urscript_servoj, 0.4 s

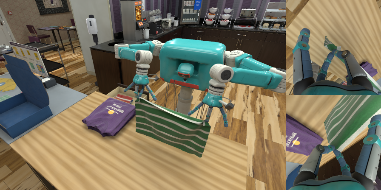R joints 90 43 -66 90 -98 90 -116, 538 -126 1126, 29 1 -96, 96 2 29, 0, tips 0 -4 121, 96 0 108, 0 8 122, -95 0 110. L joints 80 56 -58 97 -98 93 57, 530 235 1116, 26 0 -97, 97 2 26, 0, tips 0 5 123, 76 0 122, 0 -6 124, -81 0 120. Torso joints 509. Base. Camera 1112 254 1590, -71 -44 -55, -51 86 -2
servoj([1.5769, 0.7467, -1.1600, 1.5738, -1.7098, 1.5745, -2.0176]) # right
rq_move(255) # right
set_thumb([0.000, -0.004, 0.121]) # right
set_index([0.096, 0.000, 0.108]) # right
set_middle([0.000, 0.008, 0.122]) # right
set_ring([-0.095, 0.000, 0.110]) # right
servoj([1.3973, 0.9839, -1.0189, 1.6899, -1.7137, 1.6278, 0.9910]) # left
rq_move(255) # left
set_thumb([0.000, 0.005, 0.123]) # left
set_index([0.076, 0.000, 0.122]) # left
set_middle([0.000, -0.006, 0.124]) # left
set_ring([-0.081, 0.000, 0.120]) # left
set_torso([0.509])
set_base([0.000, 0.000, 0.0000])

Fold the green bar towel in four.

set_thumb([0.000, 0.001, 0.119]) # right
set_index([0.096, 0.000, 0.109]) # right
set_middle([0.000, -0.001, 0.117]) # right
set_ring([-0.097, 0.000, 0.109]) # right
set_thumb([0.000, -0.019, 0.105]) # left
set_middle([0.000, 0.028, 0.094]) # left
set_ring([-0.084, 0.000, 0.117]) # left
